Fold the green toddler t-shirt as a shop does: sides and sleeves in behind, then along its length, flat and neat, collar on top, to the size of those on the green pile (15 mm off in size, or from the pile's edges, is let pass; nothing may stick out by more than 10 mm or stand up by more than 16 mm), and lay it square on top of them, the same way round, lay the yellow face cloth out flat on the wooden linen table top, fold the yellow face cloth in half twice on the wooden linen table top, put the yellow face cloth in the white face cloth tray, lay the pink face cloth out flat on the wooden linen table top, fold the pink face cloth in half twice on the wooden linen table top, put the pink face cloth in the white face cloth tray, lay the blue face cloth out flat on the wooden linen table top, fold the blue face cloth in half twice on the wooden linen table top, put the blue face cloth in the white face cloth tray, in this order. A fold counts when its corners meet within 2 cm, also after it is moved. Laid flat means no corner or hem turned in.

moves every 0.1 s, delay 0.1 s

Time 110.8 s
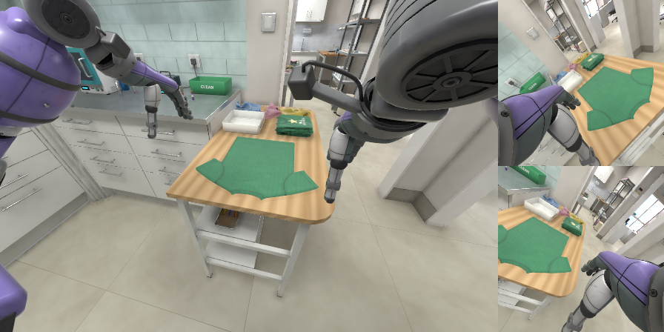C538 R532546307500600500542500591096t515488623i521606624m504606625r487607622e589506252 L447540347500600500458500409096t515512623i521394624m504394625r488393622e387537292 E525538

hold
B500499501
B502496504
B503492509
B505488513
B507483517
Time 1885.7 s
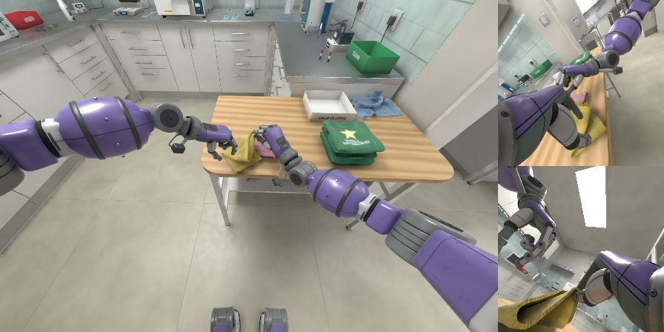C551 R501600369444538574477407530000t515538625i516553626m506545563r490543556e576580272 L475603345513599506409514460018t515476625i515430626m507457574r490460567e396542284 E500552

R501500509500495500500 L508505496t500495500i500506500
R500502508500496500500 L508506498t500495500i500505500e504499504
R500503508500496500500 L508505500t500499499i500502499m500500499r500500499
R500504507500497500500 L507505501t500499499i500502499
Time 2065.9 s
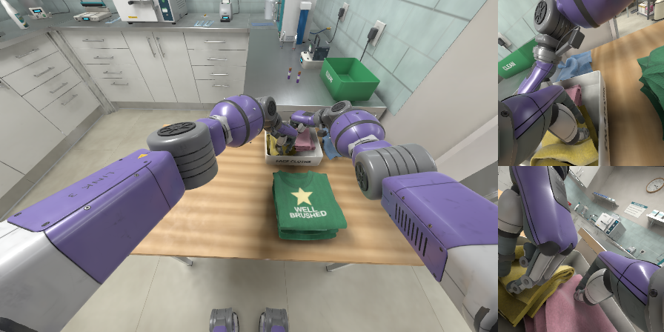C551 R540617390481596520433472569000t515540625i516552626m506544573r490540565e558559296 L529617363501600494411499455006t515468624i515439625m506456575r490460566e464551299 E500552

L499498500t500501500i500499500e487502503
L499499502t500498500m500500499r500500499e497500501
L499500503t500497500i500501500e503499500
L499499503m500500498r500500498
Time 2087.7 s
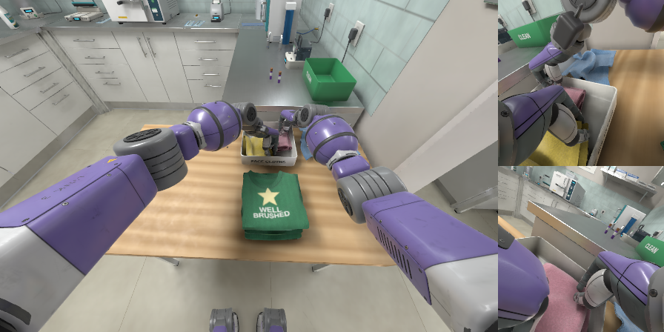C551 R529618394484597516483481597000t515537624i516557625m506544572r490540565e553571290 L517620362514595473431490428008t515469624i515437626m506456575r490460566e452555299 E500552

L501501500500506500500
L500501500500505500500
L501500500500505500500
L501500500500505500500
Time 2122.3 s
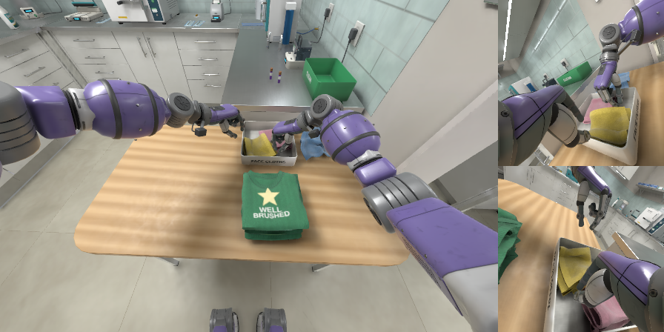C551 R523615364496600495414499551000t515540624i516557625m506544574r490540566e565572286 L485596367534592517431537438010t515471624i515436625m507456574r490460566e407531294 E500552

Rm500500498r500501498
R500501500m500500497r500500497
Rm500500497r500500497
Rt500501500m500500497r500501498
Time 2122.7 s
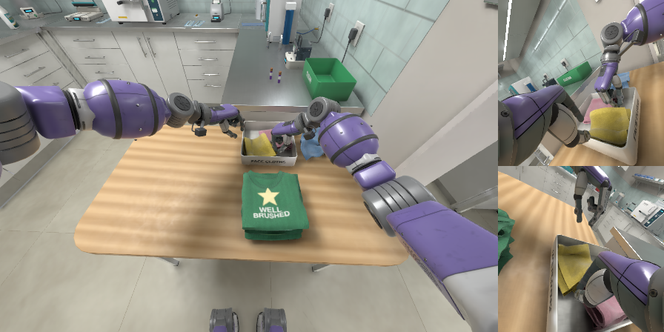C551 R523616364498600495417501556000t515542623i516555624m506544572r490540563e566573285 L485596367534592517431537438010t515471624i515436625m507456574r490460566e407531294 E500552

Rr500501498
R500501499
R500502499499500499500m500500499
R500503500
hold
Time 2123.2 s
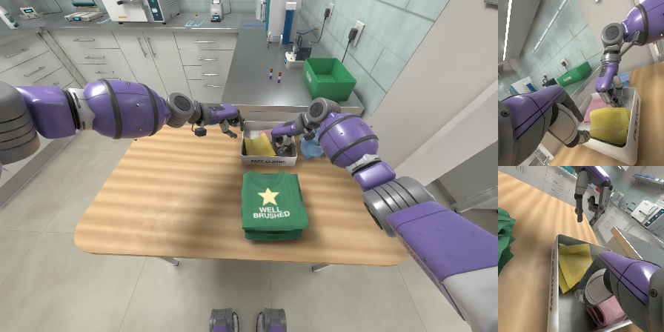C551 R523617363499600495417502556000t515542623i516555624m506544569r490541561e566573285 L485596367534592517431537438010t515471624i515436625m507456574r490460566e407531294 E500552

R500503500
hold
R500503500
R500502500
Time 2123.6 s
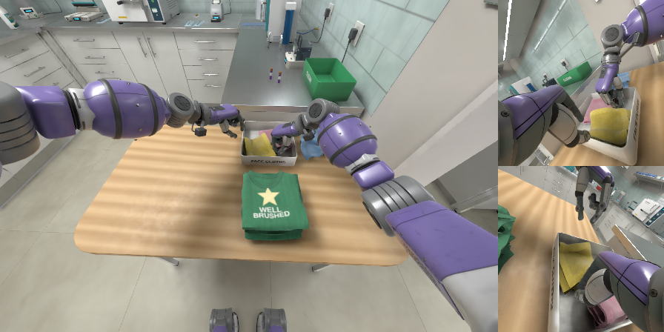C551 R524618364499600494417503556000t515542623i516555624m506544568r490541561e565573285 L485596367534592517431537438010t515471624i515436625m507456574r490460566e407531294 E500552

R500503500
R500503500
R500503500
R500503500
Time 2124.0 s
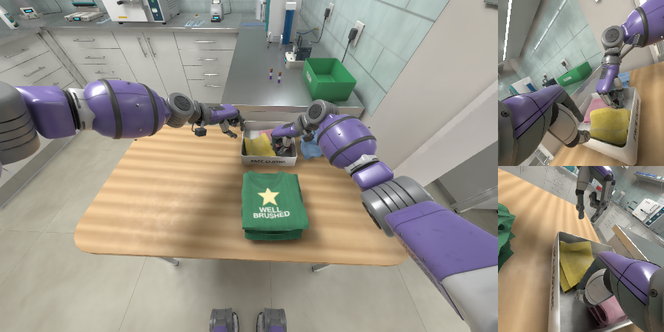C551 R524619364499600494417502556000t515542623i516555624m506544568r490541561e565573285 L485596367534592517431537438010t515471624i515436625m507456574r490460566e407531294 E500552

hold
R500502499
R500503499
R500503500
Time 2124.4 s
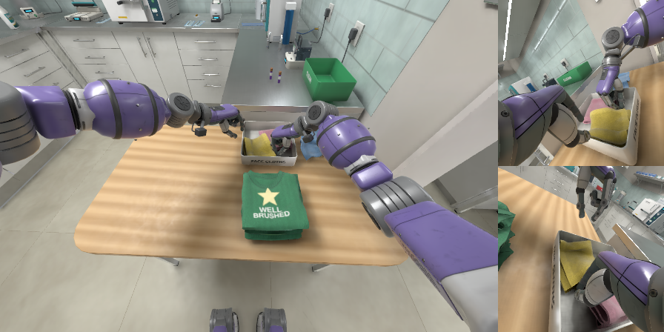C551 R523620363499600494417503556000t515542623i516555624m506544568r490541561e565574284 L485596367534592517431537438010t515471624i515436625m507456574r490460566e407531294 E500552

R500503500
R500502500
R500503500
hold
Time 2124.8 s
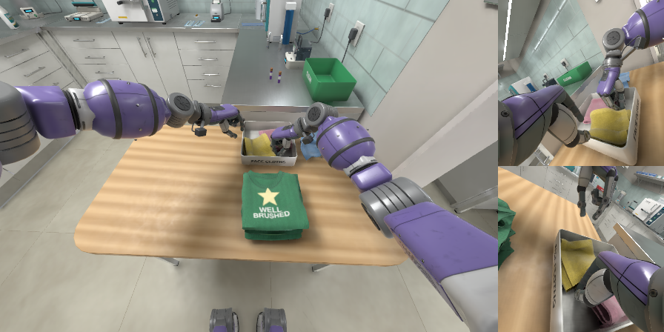C551 R524620363499600494417503556000t515542623i516555624m506544568r490541561e565574284 L485596367534592517431537438010t515471624i515436625m507456574r490460566e407531294 E500552

R500502500
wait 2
R500501500
hold
R500501499
R500501498t500497501i500504501m500500506r500499505
Rt500501500i500501500m500500504r500499504
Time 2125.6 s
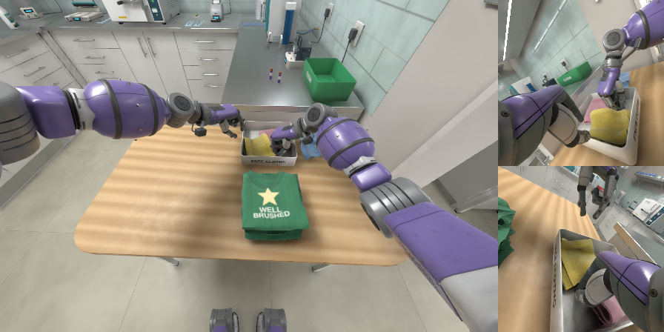C551 R524621363499600494417502556000t515542623i516555624m506544568r490541561e565574284 L485596367534592517431537438010t515471624i515436625m507456574r490460566e407531294 E500552

R500501498m500500501r500500501
Ri500499500m500500497r500501498
R500501498t500502501i500500502m500500502r500500502
R500501498
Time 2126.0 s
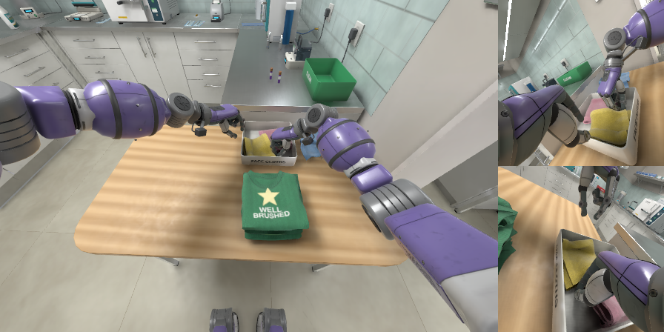C551 R523621363499600494417502556000t515542624i516556624m506544571r490541563e565574284 L485596367534592517431537438010t515471624i515436625m507456574r490460566e407531294 E500552

R500502497t500503501i500497501
Rt500505500i501495500
R500502498i501493499 L500500500
R500502498t500505499i501492498
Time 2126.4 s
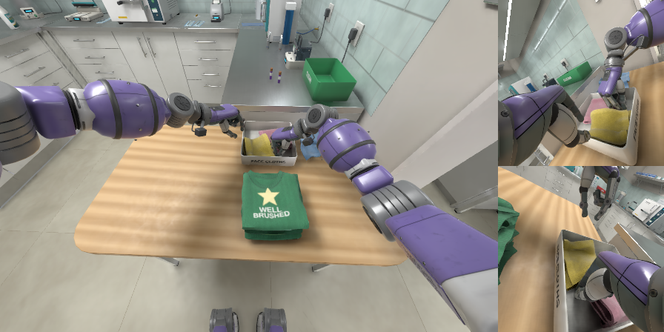C551 R523621362499600495417502556000t515542626i516555626m506544574r490540566e566575283 L485596367534592517431537438010t515471624i515436625m507456574r490460566e407531294 E500552

R500502497t501510497m500500499r500500499
Ri501493498m500500497r500500497
R500502498
R500501498m500500497r500500497
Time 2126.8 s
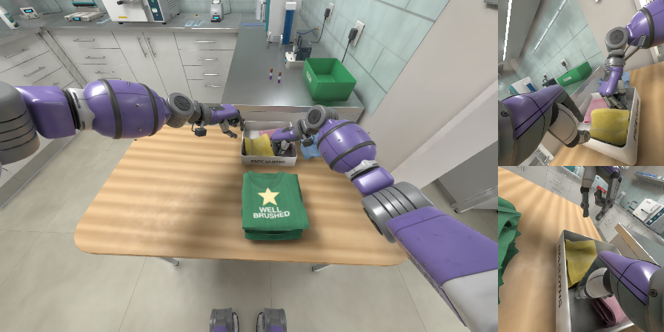C551 R523621361499600495417502556000t515543626i516553626m506544573r490540565e566575283 L485596367534592517431537438010t515471624i515436625m507456574r490460566e407531294 E500552

Rm500500497r500501498
R501501498r500501498
R501501498
R501501497m500500499r500500499
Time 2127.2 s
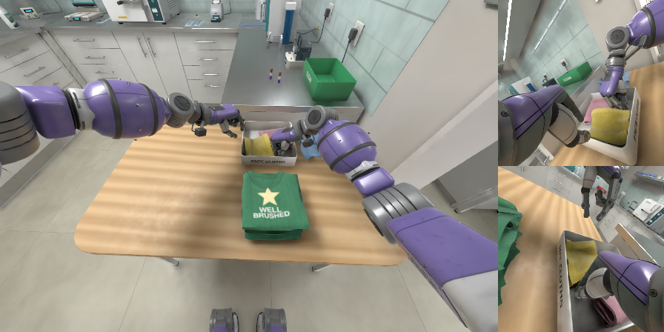C551 R523621361499600495417502556000t515543626i516553626m506544569r490541562e566576282 L485596367534592517431537438010t515471624i515436625m507456574r490460566e407531294 E500552

hold
R500501499
hold
hold
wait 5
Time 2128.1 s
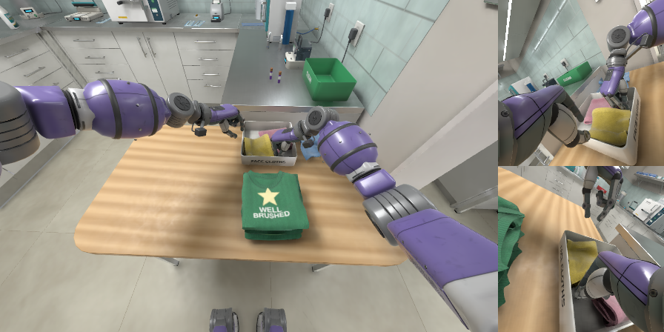C551 R523621360499600494417502556000t515543626i516553626m506544568r490541561e567576282 L485596367534592517431537438010t515471624i515436625m507456574r490460566e407531294 E500552

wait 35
R501500500
R501498501
R501497501
R501496501
R501495501t501506498i501495498m500500501r500500501
R502494502t500503499i500497499m500500504r500499503
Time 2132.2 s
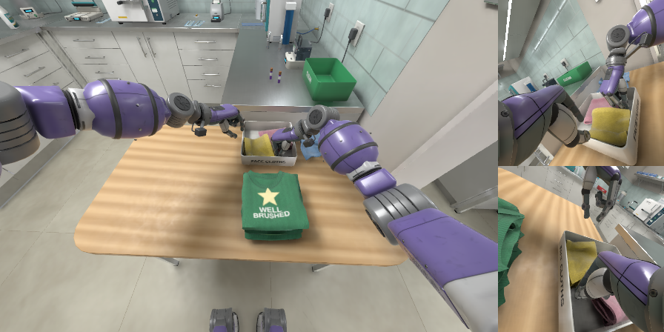C551 R524620360499600494417503556000t515543626i516553626m506544568r490541561e567576282 L485596367534592517431537438010t515471624i515436625m507456574r490460566e407531294 E500552

R502492503501502502500t500495499i499503500m500500506r500499505
R503490505502503503500t500501499i500499500
R503488506503503503500t501497499i499507501e507497499
R504487506503503503500t501501499i500502500
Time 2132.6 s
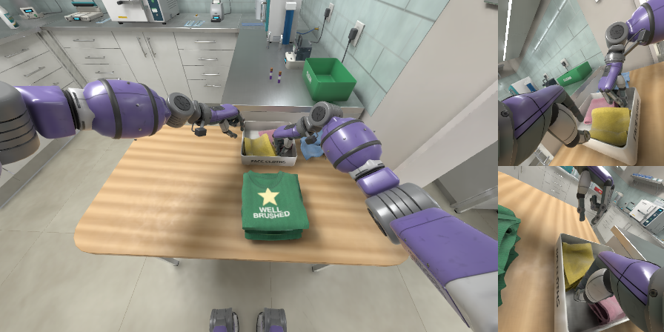C551 R524617361497600496418500557000t514539625i517552626m506544574r490540565e568575282 L485596367534592517431537438010t515471624i515436625m507456574r490460566e407531294 E500552

R504488506503504503500t500495499i499508500
R503489506503504503500t500501500i500502500
R505490508504503503500t500496500i499506499
R507491510504503503500t500499500i500502500
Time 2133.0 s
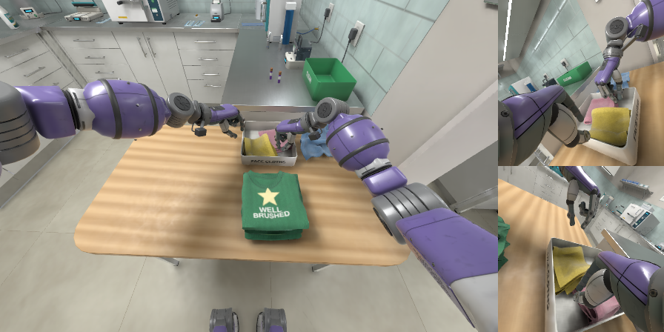C551 R526612364493600500421494561000t515537625i516556626m506544574r490540566e570574282 L485596367534592517431537438010t515471624i515436625m507456574r490460566e407531294 E500552

R508493511503503503500t500495500i499505500
R508492511503503503500t500498500i500502500
R508493511503503502500t500496500i499504500
R508493511503503502500t500499500i500501500
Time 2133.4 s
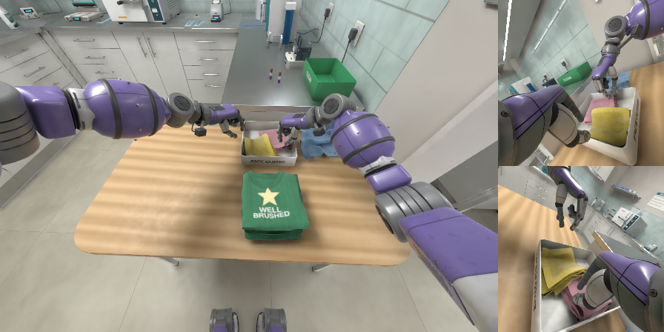C551 R528608369489599505424488564003t515534625i516560626m507544574r490540566e571573282 L485596367534592517431537438010t515471624i515436625m507456574r490460566e407531294 E500552

R508492512504503502500t500497500i499503500
R508493511504503502500
R508493511504503503500i500502500
R508493511503503503500t500499500
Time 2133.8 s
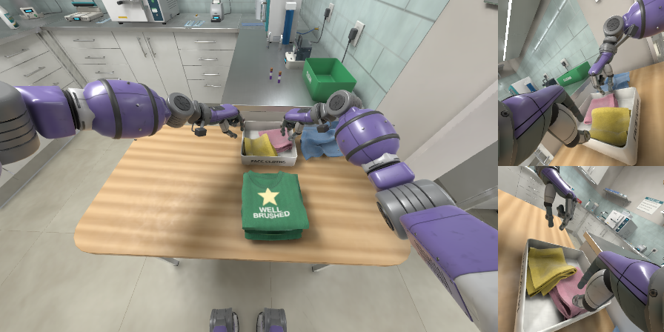C551 R532605373486598511427483566007t515531625i515562626m507544574r490540566e571572283 L485596367534592517431537438010t515471624i515436625m507456574r490460566e407531294 E500552

R507492511503503502500t500499500i500502500
R507493510503503502500
R504496506
R502499503
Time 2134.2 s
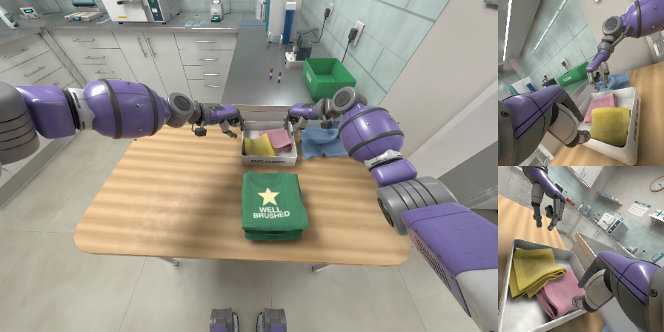C551 R534602378483597516431477568009t515530625i515564626m507544574r490540566e571571284 L485596367534592517431537438010t515471624i515436625m507456574r490460566e407531294 E500552

R500499501
hold
L500500500500499500500
R499498498500502500500 L500500499499498500500
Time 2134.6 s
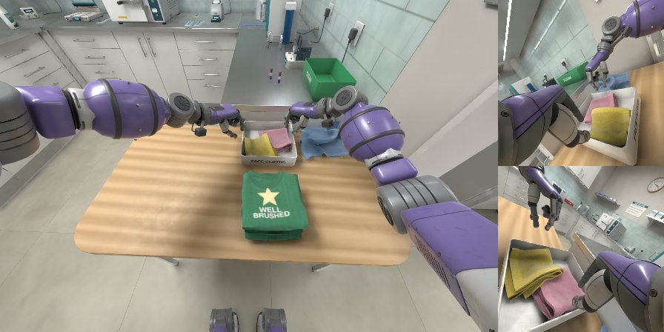C551 R535602379483597516431476569009t515530625i515564626m507544574r490540566e571571284 L485596367534592517431537438010t515471624i515436625m507456574r490460566e407530294 E500552

R498496497500505500500t501499500i500501500 L499499499498497500500t500501500i500499500
R497495496499507499500 L499499498498496500500
R497495496499508499500t500498500 L498499498498495501500
R496493496499509499500 L498499497497495501500i500499500
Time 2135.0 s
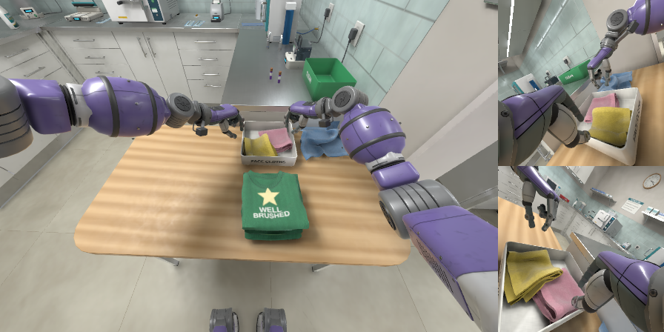C551 R534600377485597517436477574010t515529625i515565626m507544574r490540566e572572283 L484596367534593516434536434011t515472624i515435625m507456574r490460566e407528295 E500552

R495493495498509499500i500501500 L498498498496495501500t500501500i500498500
R494493494498510499500t500499500 L498499498496494501500
R494493493498511499500t500499500i500502500 L498499498496493501500t500502500
R494493493498512498500 L497499497496493501500
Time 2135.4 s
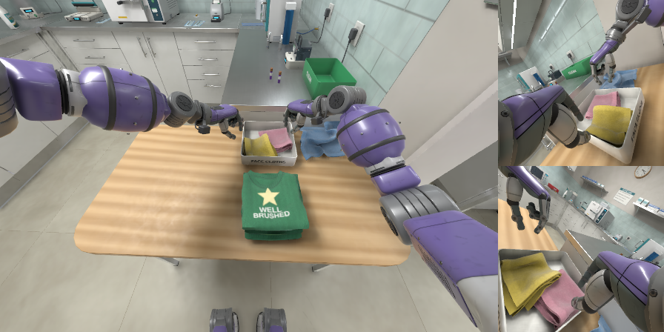C551 R532597375488598516447480582012t515528625i515566626m507544574r490540566e573574281 L483595366531594514439531427013t515472624i515434625m507456574r490460566e410521295 E500552

R494493494498512498500t500498500i499502500 L497498497496493501500i500498500
R493494493498512499500 L497498497496493501500
R493495493498512499500t500498500i500502500 L497498497495492502500t501502500
R492496493497513498500 L497498497495492502500
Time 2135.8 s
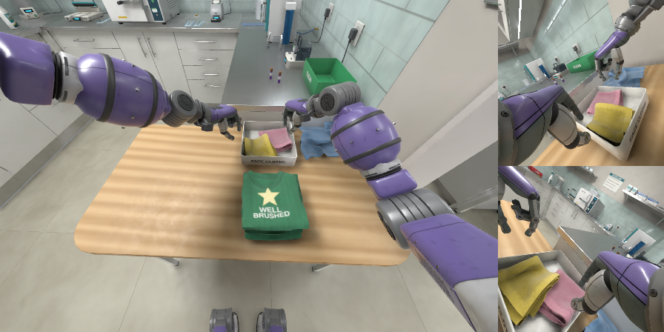C551 R530595372493599515462483591015t515526625i515567626m507544574r490540566e572576280 L482595364529595512446526420015t515474624i515432625m507456574r490460566e413513296 E500552

R492497493497513498500t500499500i500502500 L497498497495492501500t500502500i499499500
R492498493498513498500 L497499497496492501500i500499500e508488500
R492498493498512498500t501498500 L497498497496492501500t500501500i500498500e506491500
R492498493498512498500t500499500i500501500 L497498497495493502500e505491499
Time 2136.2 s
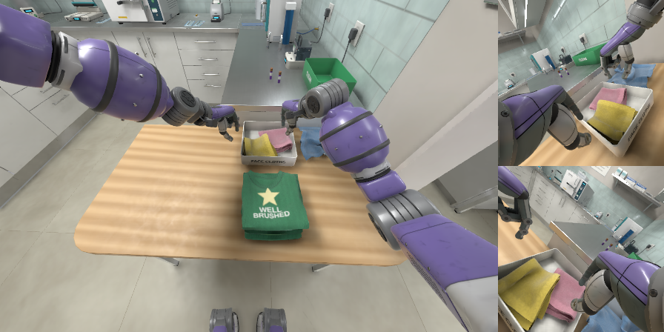C551 R527594370498599513479487597017t515525625i515569626m507544574r490540566e568577280 L481594363526596509456520413017t515476624i515431625m507456574r490460566e418506296 E500552

R492498493498512499500t500498500i500501500 L497499496495493501500t500501500i500498500e503493499
R493500493497512499500i500501500 L498499497496493501500t500501500e502495499
R492499493498511499500i500501500 L497498498496493501500t500502500e502495499
R492500493498511498500i500501500 L498499497495493501500
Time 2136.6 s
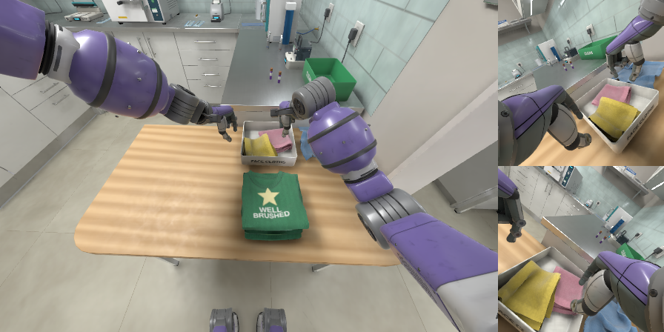C551 R524593367501600509495491599019t515523625i515570626m507544574r490540566e564578281 L480593362524597505464514408019t515477624i515429625m507456574r490460566e419503296 E500552

R493499494498510498500t500499500i500501500 L498499497496494501500i500499500e503494499
R494499495498509499500 L498498498497494501500
R494500496498508499500t500499500i500501500 L497500498497495501500t500501500e500497499
R495500496499507499500 L499500498497496501500
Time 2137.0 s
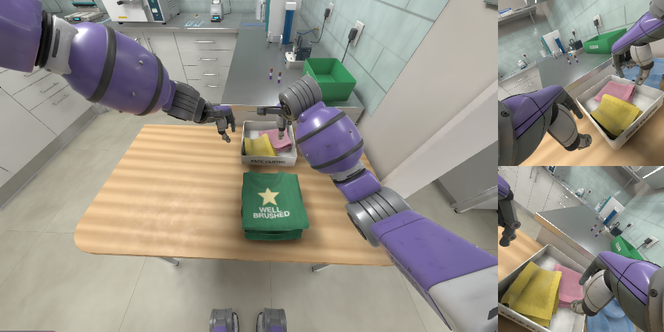C551 R521593364504600507509493599020t515522625i515571626m507544574r490540566e559579282 L478593361522597502473508404021t515478624i515428625m507456574r490460566e420501296 E500552

R495499497499506499500 L499499498498496500500
hold
R499500499 L499500500499499500500
hold
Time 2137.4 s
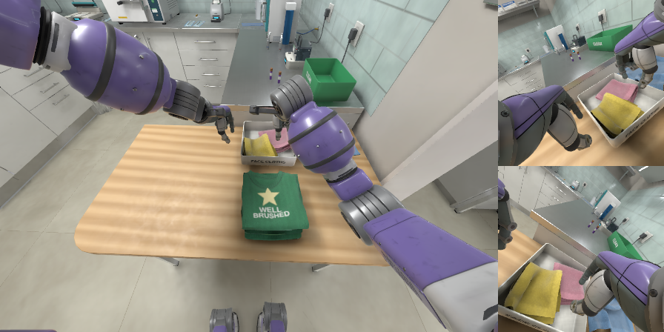C551 R520593363506600505516494599021t515522625i515572626m507544574r490540566e556579283 L478593360522598500477506403022t515479624i515428625m507456574r490460566e421500296 E500552

hold
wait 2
B500499500
B500495500
B500488500
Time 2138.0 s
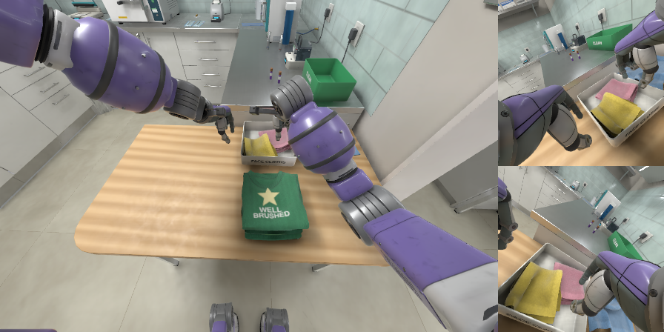C551 R520593363506600505515494599021t515522625i515572626m507544574r490540566e556579283 L478593360522598500477505403022t515479624i515428625m507456574r490460566e422499296 E500552

B500482500
B500476500
B500472500
B500468500
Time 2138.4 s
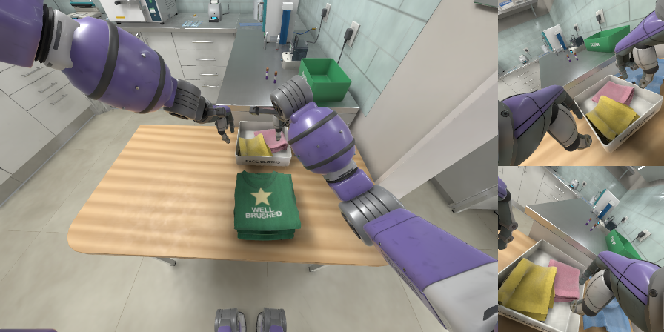C551 R520593363506600505515494599021t515522625i515572626m507544574r490540566e557579283 L478593360522598500476505403022t515479624i515428625m507456574r490460566e424499296 E500552

B500465500
B500463500
B500462500
B500462500
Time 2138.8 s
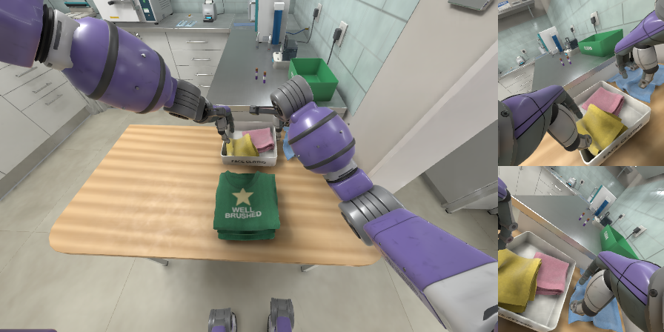C551 R520593363506600505515494599021t515522625i515572626m507544574r490540566e556579283 L478593360522598500477505403022t515479624i515428625m507456574r490460566e422499296 E500552

B500464500
B499467500
B499470500
R500500500 B500475500
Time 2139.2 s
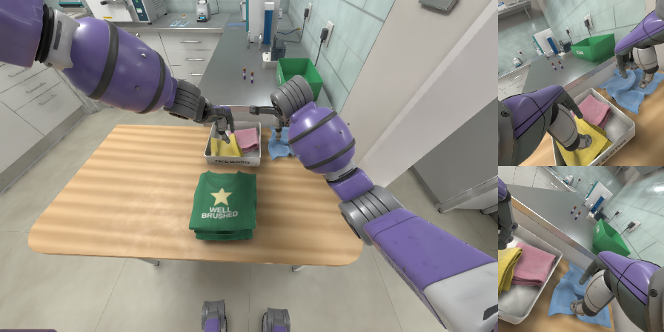C551 R520593363506600505515494599021t515522625i515572626m507544574r490540566e556579283 L478593360522598500477505403022t515479624i515428625m507456574r490460566e422499296 E500552

B500479500
B500485500
L499500500 B500492500
hold
